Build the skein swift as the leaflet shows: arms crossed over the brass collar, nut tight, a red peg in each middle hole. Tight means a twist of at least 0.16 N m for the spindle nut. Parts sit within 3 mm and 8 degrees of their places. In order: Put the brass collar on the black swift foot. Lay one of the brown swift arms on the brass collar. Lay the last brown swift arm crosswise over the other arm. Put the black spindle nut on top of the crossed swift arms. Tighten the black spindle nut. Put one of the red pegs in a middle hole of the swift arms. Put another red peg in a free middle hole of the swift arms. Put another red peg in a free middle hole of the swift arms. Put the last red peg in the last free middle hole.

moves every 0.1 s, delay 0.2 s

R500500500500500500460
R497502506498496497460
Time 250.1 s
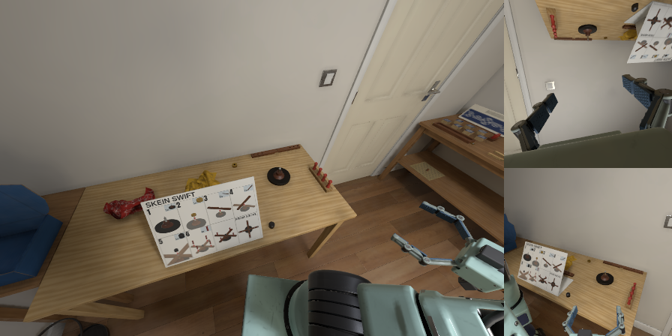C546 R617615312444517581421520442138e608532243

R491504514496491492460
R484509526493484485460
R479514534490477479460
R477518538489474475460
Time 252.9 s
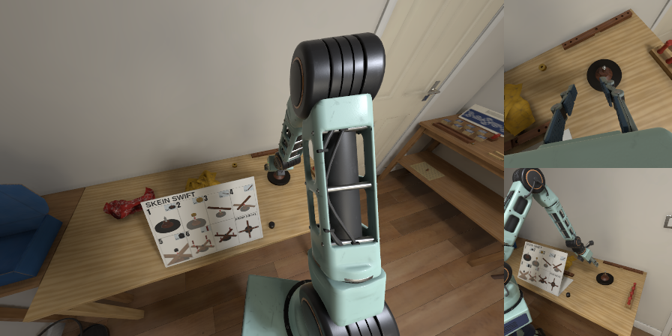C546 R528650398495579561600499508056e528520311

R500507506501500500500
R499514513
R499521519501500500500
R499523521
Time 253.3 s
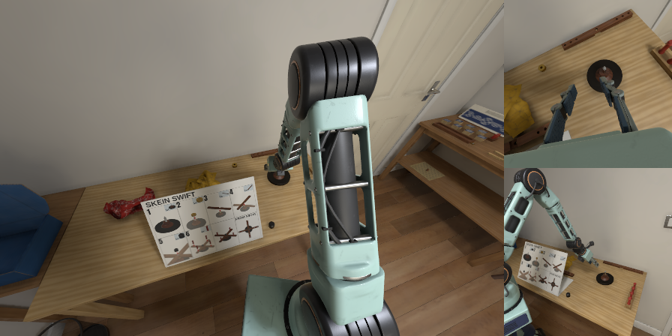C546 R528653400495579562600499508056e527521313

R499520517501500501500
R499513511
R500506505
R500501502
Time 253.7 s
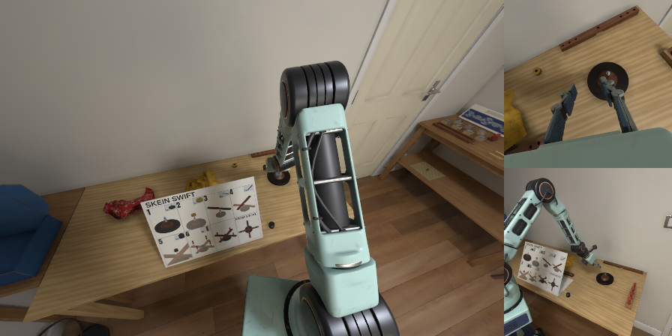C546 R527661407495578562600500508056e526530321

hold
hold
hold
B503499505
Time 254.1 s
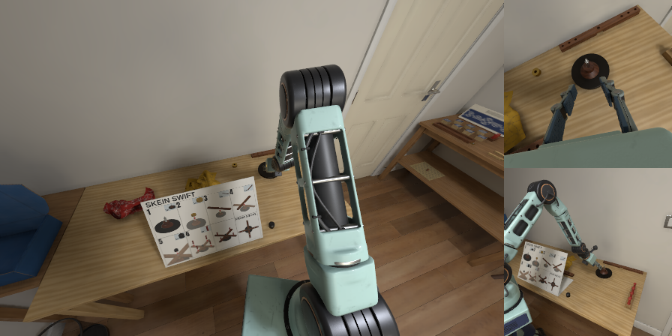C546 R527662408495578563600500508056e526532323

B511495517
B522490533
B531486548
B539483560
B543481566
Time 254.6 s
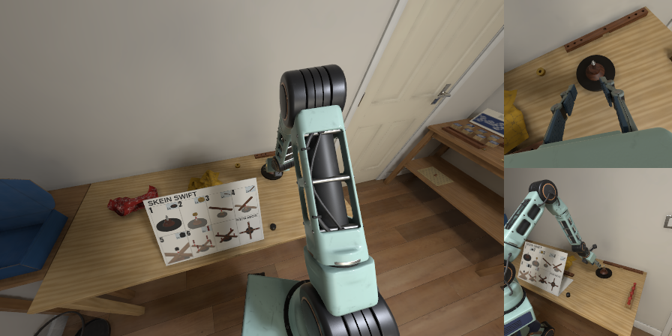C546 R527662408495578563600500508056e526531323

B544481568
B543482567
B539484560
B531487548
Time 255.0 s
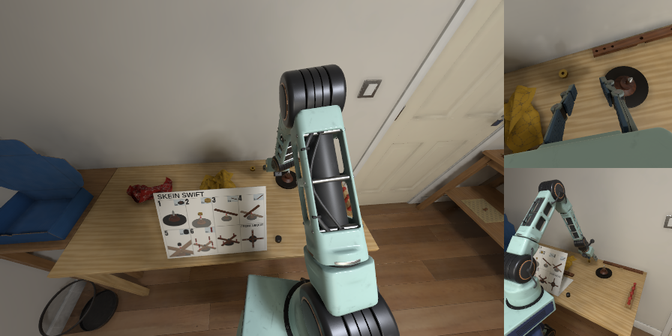C546 R527662408495578563600500508056e526532323

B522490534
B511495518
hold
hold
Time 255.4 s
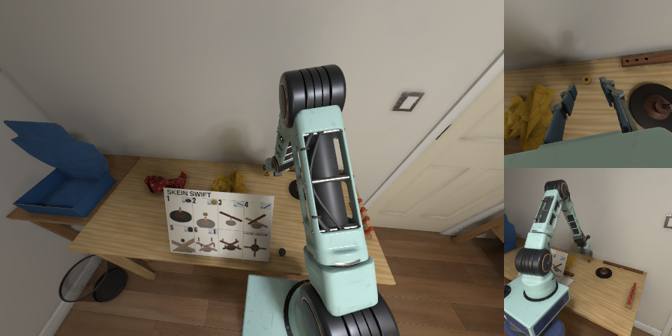C546 R527662408495578562600500508056e526532323

hold
hold
hold
R500501501
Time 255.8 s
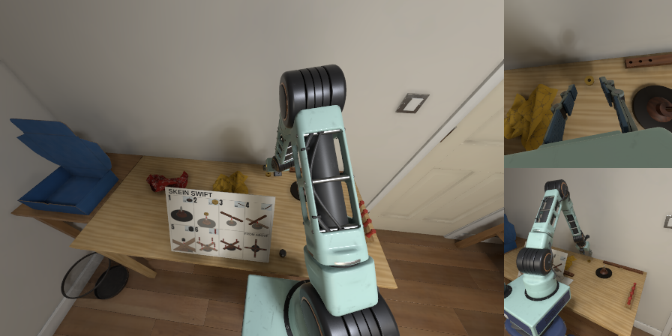C546 R527662408495578563600500508056e526532323

R499507506
R498514512
R496520517501500500500
R496523520502499500500
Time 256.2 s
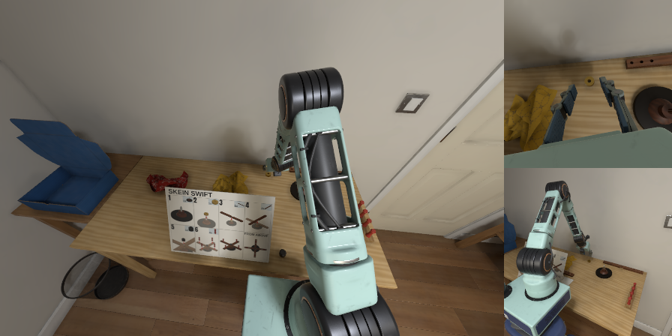C546 R527664410495578563600500508056e526533324

R496519517
R498512511
R499505504
hold
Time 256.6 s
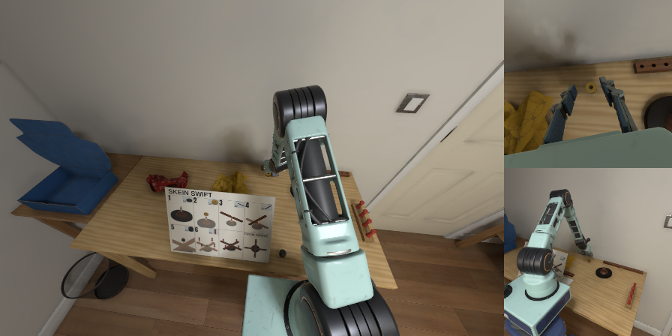C546 R525673418494577564600500509056e524542331

R500500500
hold
R500501500
R500507502
R500513504
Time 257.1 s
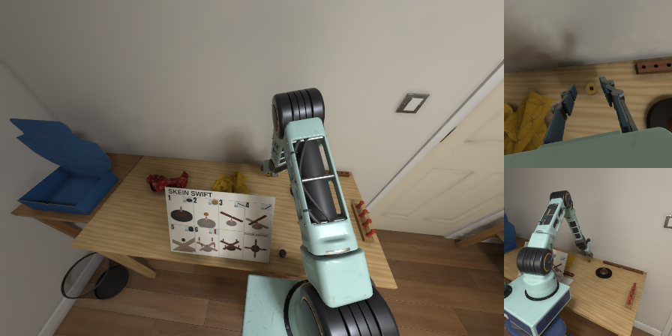C546 R525673419494577564600500509056e524544332

R501519505
R501522505
R501519505
R501516504
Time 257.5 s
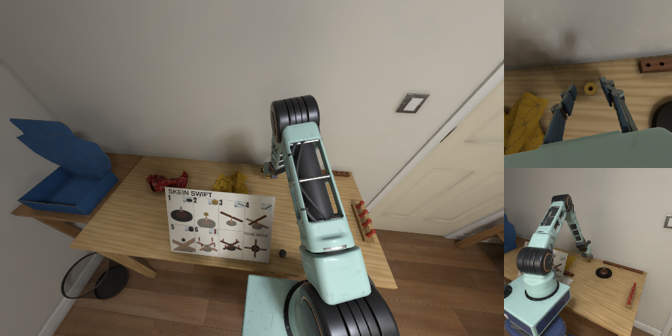C546 R525680420494577564600500509056e524549334

R500510503
R500508501
R500503501
hold
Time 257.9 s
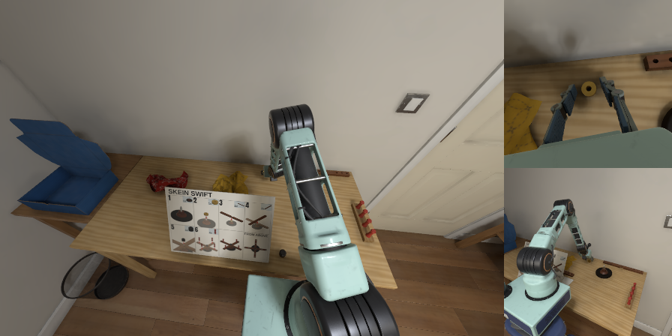C546 R525686422494577564600500509056e524555337

hold
R500500500500500500460
R500500500500500500460
R500500500500500500460
R500500500500500500460
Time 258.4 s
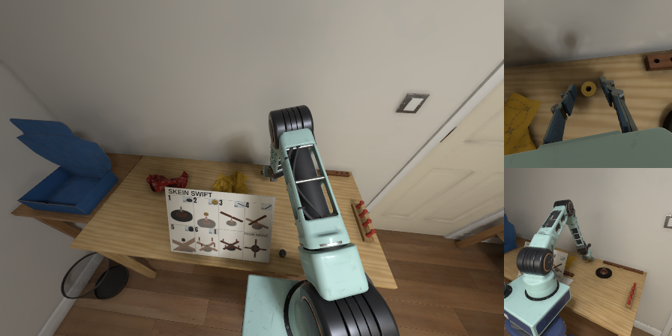C546 R526686422494577564600500509055e524556338

R500500500500500500466
hold
hold
hold
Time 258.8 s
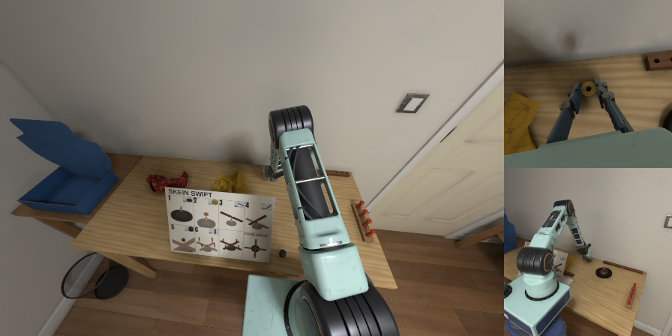C546 R526686422494577564600500509031e524556338

R500492500
R501482499
R506474496500501500500
R512472490500503500500
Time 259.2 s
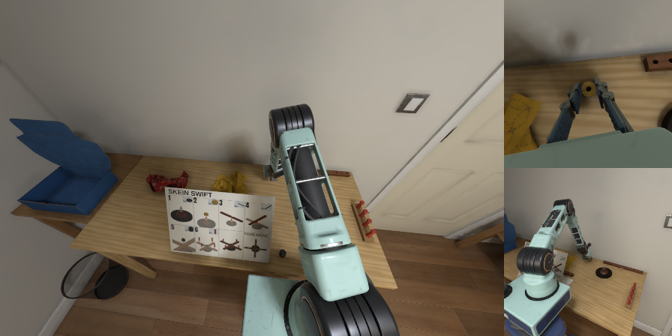C546 R526684422494577564600500509031e524555337

R523475481500505500500
R533478472500506500500
R540481465500507500500
R541484463500508500500
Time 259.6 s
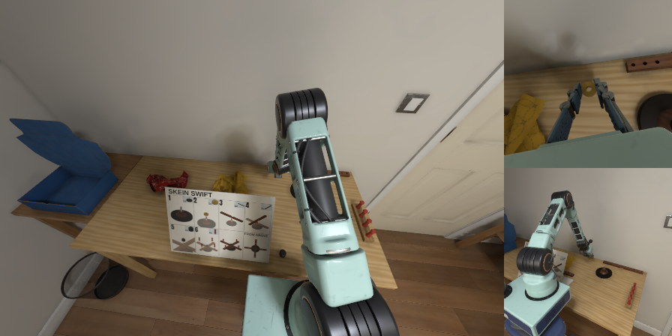C546 R533673416498577564600500504031e526544332

R543485462500508500500e511479485
R544484462500508500500e514479484
R544484462500508500500
R543484462499508500500
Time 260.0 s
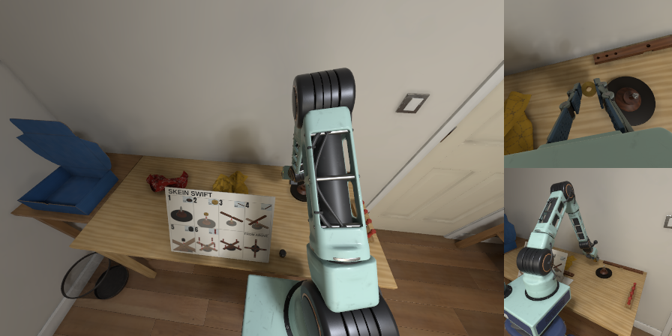C546 R552666399505576564600500492031e532533326

R542485463499508499500
R540487465500508499500
R534493470500507500500
R527500477500505500500
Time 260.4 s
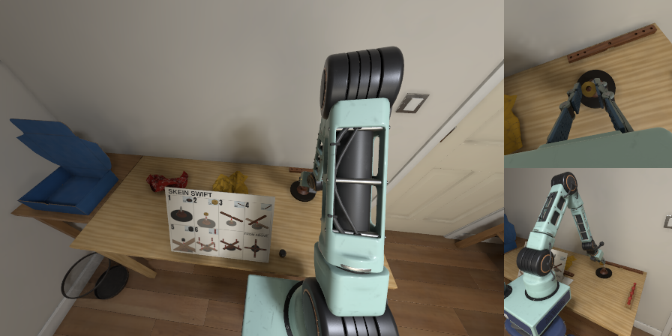C546 R570659383513576563598500480031e540525318

R516507487
R506510495500501500500
R501507499
hold
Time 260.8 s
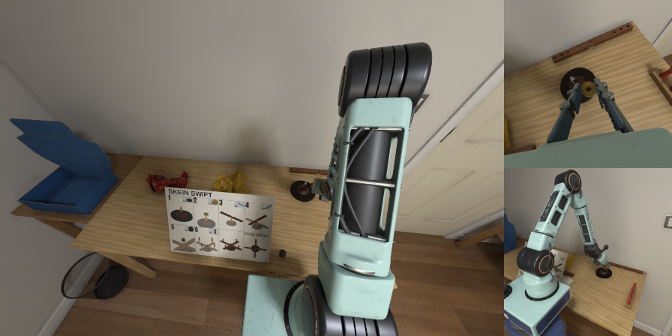C546 R580660375516576563597500475031e547523316

hold
R497500506
R494500514
R490501522
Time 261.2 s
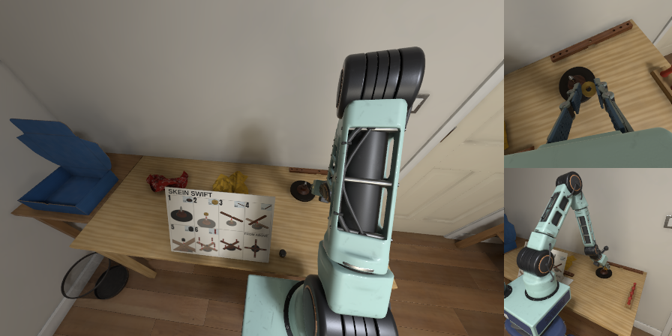C546 R580661375516576563597500474031e547525318

R487501528
R487501527
R488500524
R492500517
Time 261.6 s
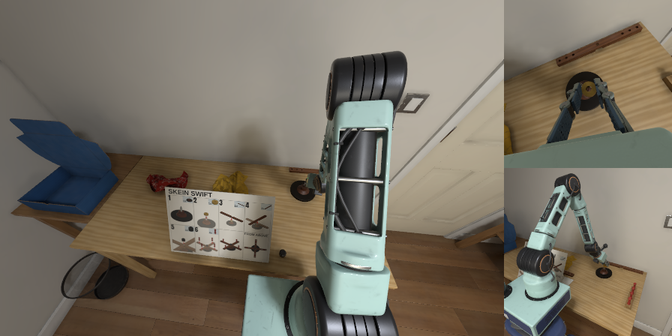C546 R575662385516576562597500474031e544526320

R495500511
R498500506500500500500
hold
hold
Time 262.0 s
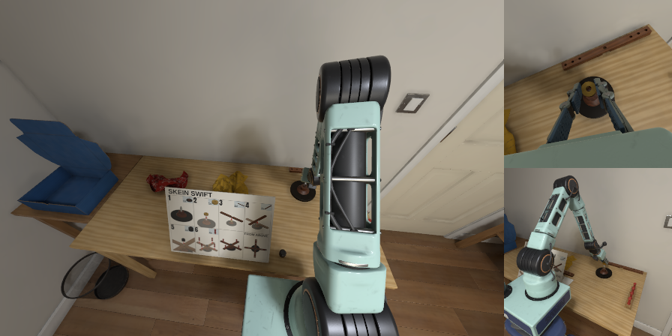C546 R572662392516576562597500474031e540528321

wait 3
R499502499
R499504499
R500506499
R500506499500500499500
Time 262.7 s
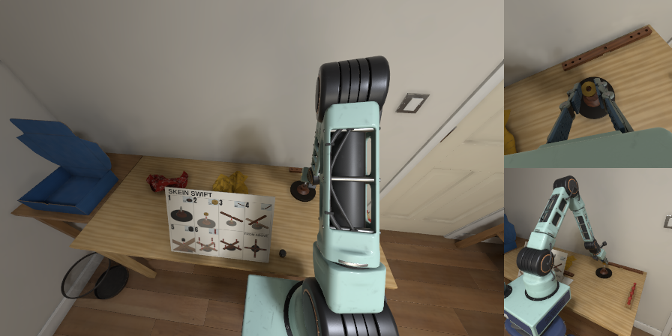C546 R572662392516577562597500474031e540529322

R500505499
R499505499
R500505499
R500506500
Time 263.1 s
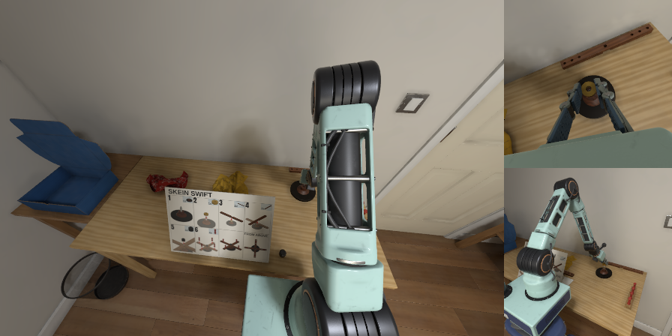C546 R572665392517576562597499474031e539530323

R500505500
R500504500
R500503500
R500503499
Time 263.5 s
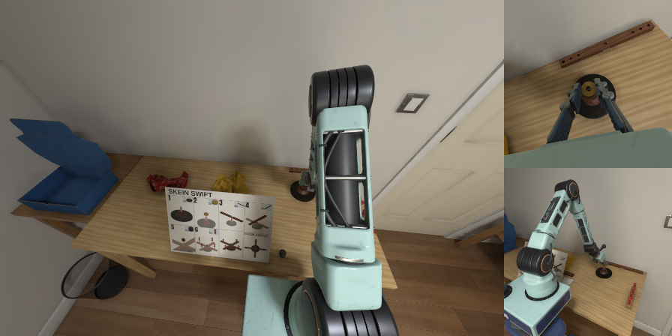C546 R572667391517576562597499474031e539532325

R500503499
R500504499
R500505500e497504504
R500506500e497505504
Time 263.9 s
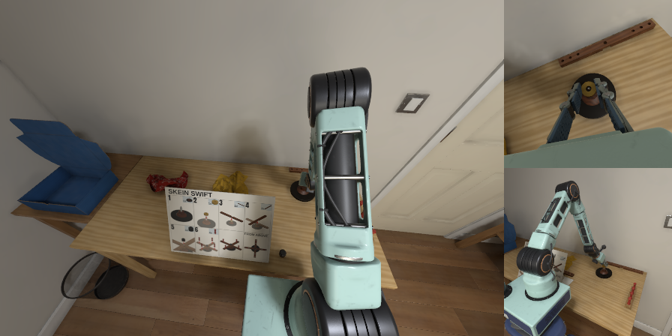C546 R572668391517576562597499474031e539534326

R500505500e499504503
R500505499e499504503
R500505499
R500506499
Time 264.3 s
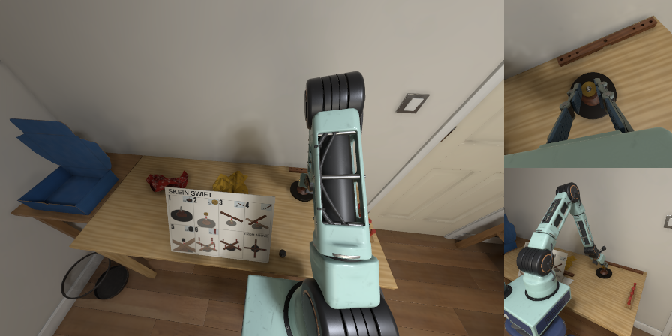C546 R572671392517576562597499474031e538536328

R500506499
R500506499
R500506499
R500505499
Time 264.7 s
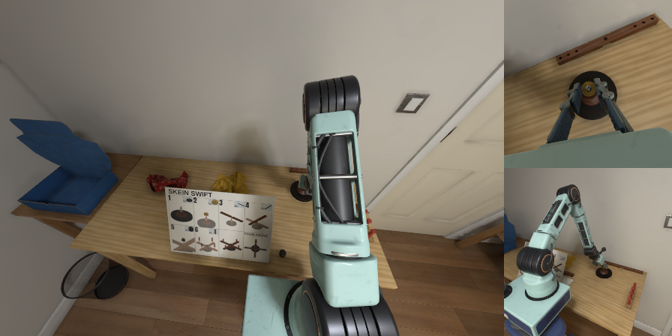C546 R572673391517576562597499474031e538538329

R500505499
hold
hold
hold
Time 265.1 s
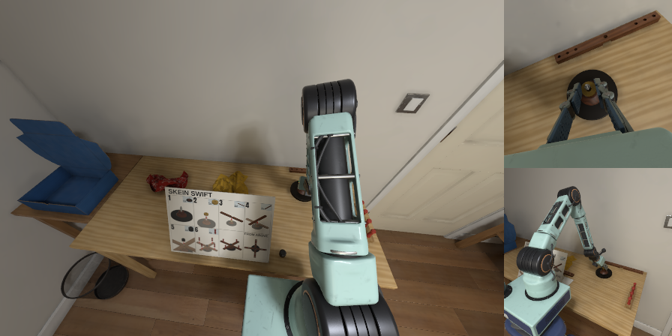C546 R572675392517576563597500474031e538540331

R500501499499500500519
hold
R500500500500500500500
hold
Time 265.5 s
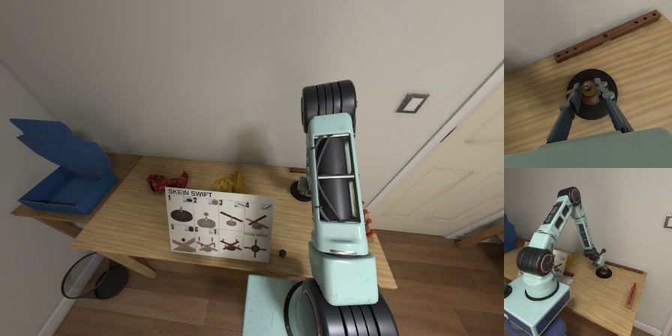C546 R572676391517577562597499474035e538540331

hold
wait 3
R500492500
R499482500
R495475500500498500500
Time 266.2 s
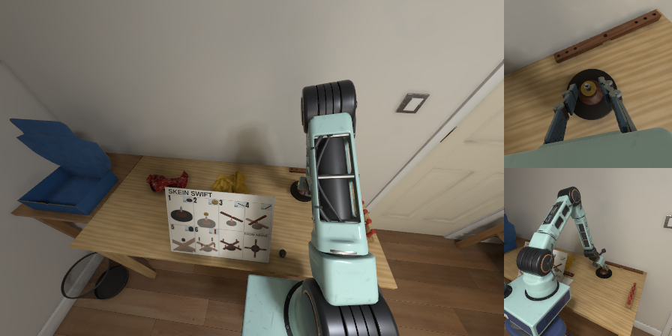C546 R572676391517576562597499474050e538540331

R489472499500495501496
R477476497500489501500
R465483495500482501500
R452492493499477501500
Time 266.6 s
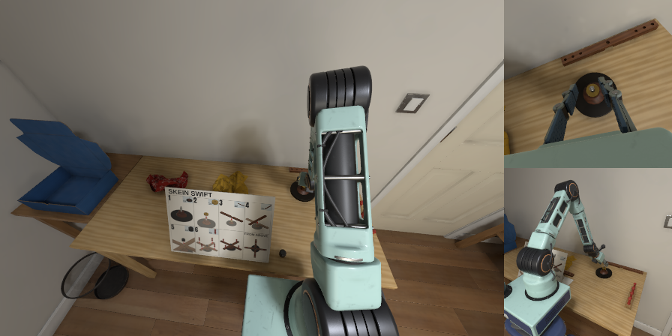C546 R570666391515576563597500478049e539531324

R444497492499473502500
R440500491499471502500e508497496
R439503490499470502500e506501500
R439505490499470502500e506504503
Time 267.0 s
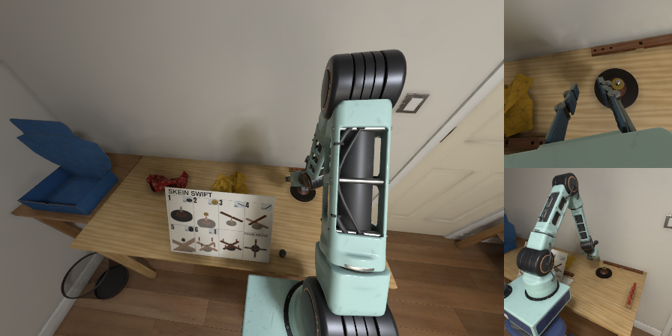C546 R550661388493577563600501510046e542525318

R441506490499471502500e506506506
R440506489499471502500e504508508
R440506489498471502500e502509509
R442506488498471502500e498511510
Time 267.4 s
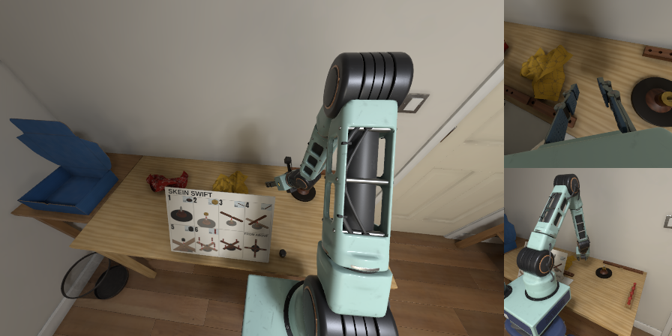C546 R524663383466578553586502551046e543526319

R442506486498472501500e493512512
R442507484499473501500e487512512
R444507482499474501500
R445507480499475501500
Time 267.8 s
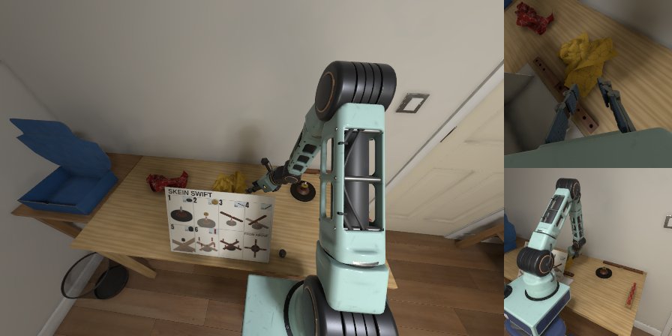C546 R499665378447578532556505582046e542530323

R450506481499477500500
R458508483499481500500
R469510487499486500500
R482512491499492500500
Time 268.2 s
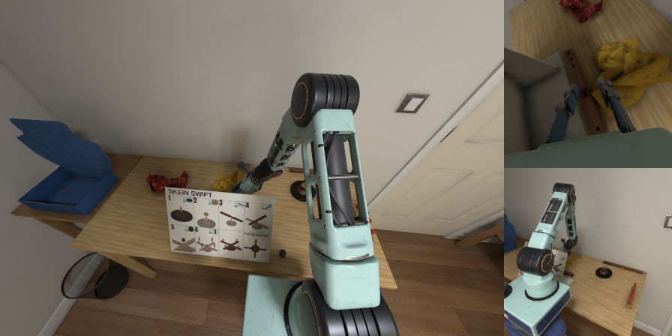C546 R475668369439579509523506597046e532536327

R493511496500497500500
R498506499
hold
hold
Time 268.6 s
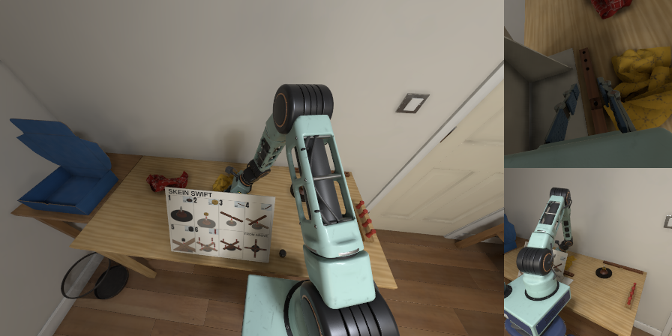C546 R466673365439579500509507599046e526540330

hold
R500507500
R500514500
R500519501
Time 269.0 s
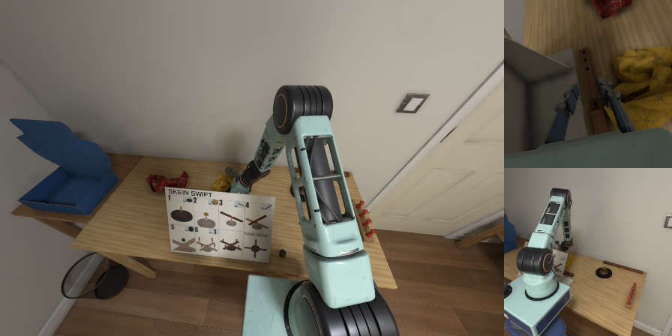C546 R466674365438579500509507599046e526541330

R500521500500501500500
R500519500
R500515500
R500510500500501500500
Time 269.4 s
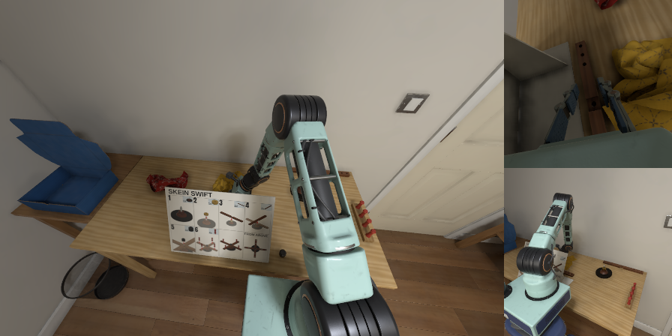C546 R466682365438579500510507599046e526547334

R500507500
R500504500
hold
hold
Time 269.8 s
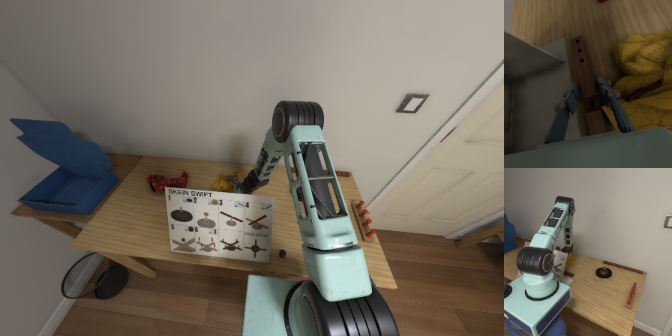C546 R466687365438579501510507599046e526551336

hold
R500500500500500500460
R500500500500500500460
R500500500500500500460
R500500500500500500462
hold
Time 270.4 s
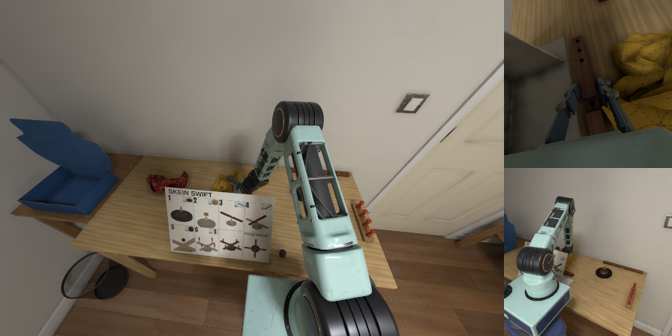C546 R466687365438579501510507599038e526552336

hold
hold
hold
R500491501
R500480502
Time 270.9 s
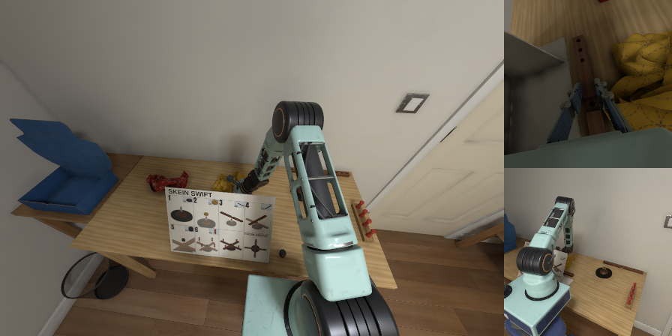C546 R466687365438579501510507599029e527552336

R501470502
R502466503
R504464504
R509466505
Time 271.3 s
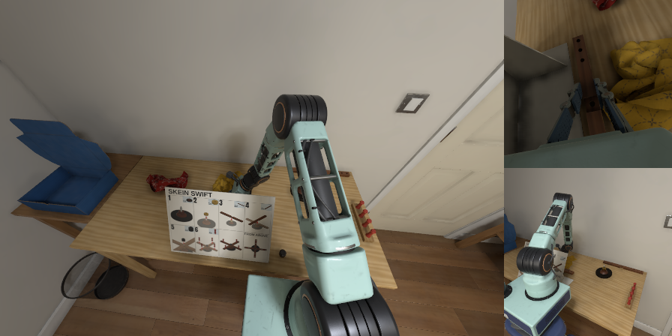C546 R466679366438579501511507599029e526545333

R523471510500499500500
R539477514500498500500
R551484516
R558489517e527499502
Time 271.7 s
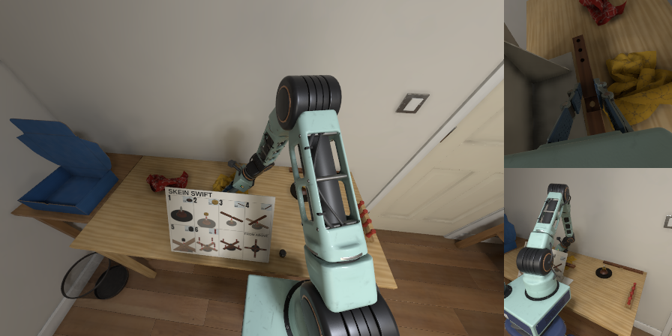C546 R471664369439579501510507599029e527534326

R560491516
R562492516
R561492516
R561492516
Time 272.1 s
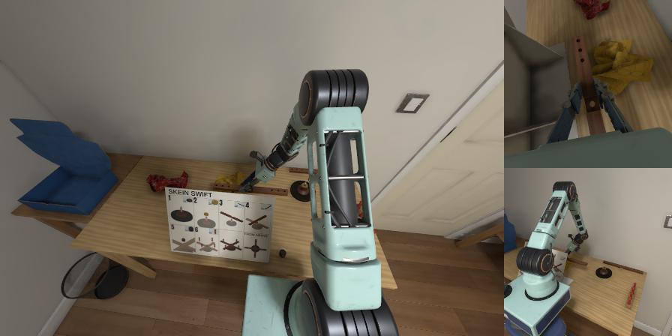C546 R495659376438579500509507599029e537533326

R561493515
R561494515500501500500
R562495515
R562498515
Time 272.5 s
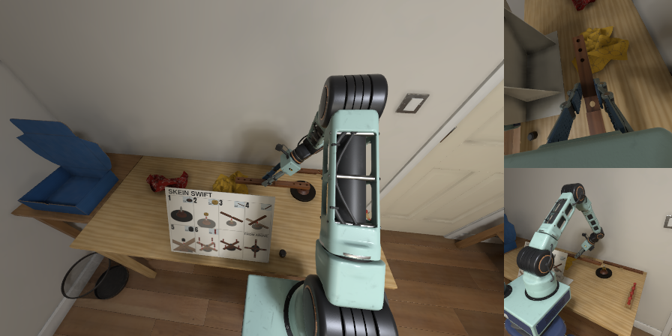C546 R522655383438579500509507599029e547536328

R560502515500500500500e532524508
R557506514
R547510511501500500500
R536513508501500500500
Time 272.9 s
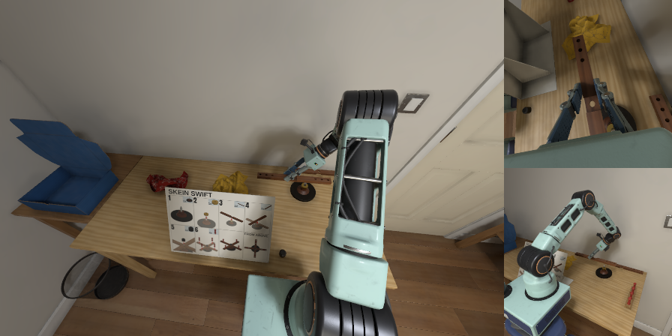C546 R549654390438579500509507599029e560545331

R520514505
R508514502
R501508500
R500502500
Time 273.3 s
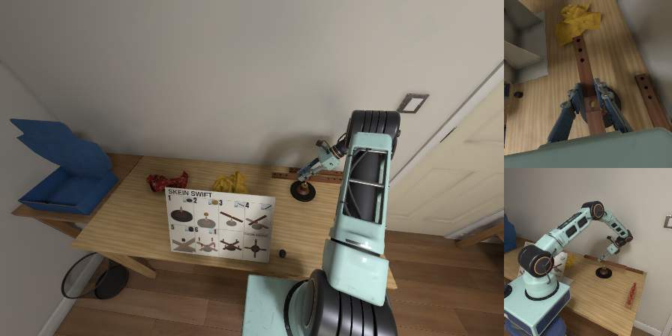C546 R565659394438578500509507599029e569556334

hold
hold
R500505500501499500500
R501510500503498500500
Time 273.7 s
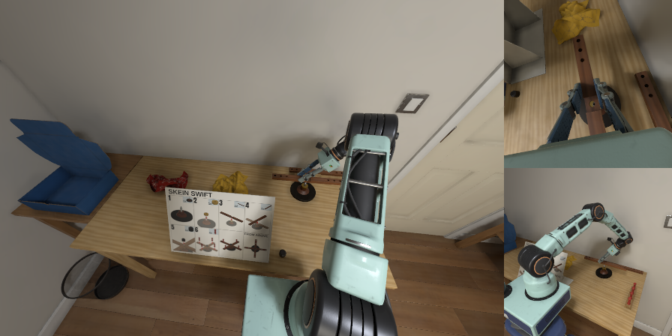C546 R566661394438579500509507599029e569557335

R501511500
R500508500
R499506500
R499505500
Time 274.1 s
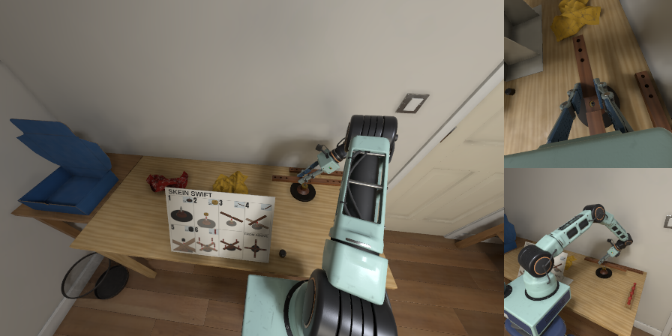C546 R566665394438579501507504600029e570559335

R500504500
R500503500
R500503500
hold
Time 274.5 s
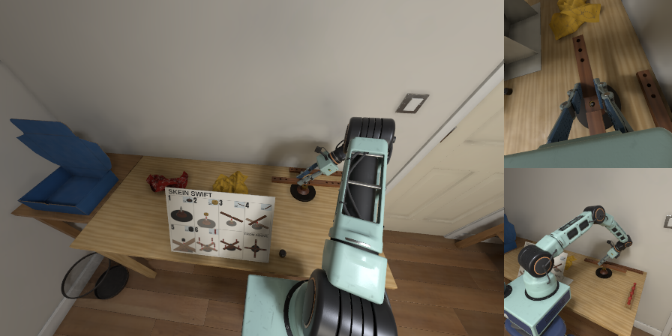C546 R566667394438579501507504600029e570560335

R500503500
R500503500
hold
R500500500
